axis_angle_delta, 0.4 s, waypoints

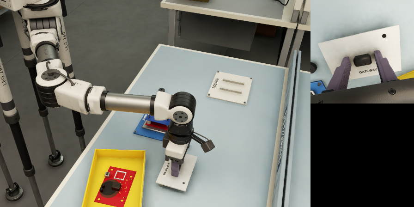R 869 -93 38, -1 0 -100, 28 -96 0, 44. Base. Camera 1214 -689 837, -45 63 -63, 81 59 1

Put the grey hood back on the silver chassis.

position: 0.0 0.0 0.0; rotation: 0.94 -0.33 -0.05 0.2; gripper: 2.0
base: 0.0 0.0 0.0
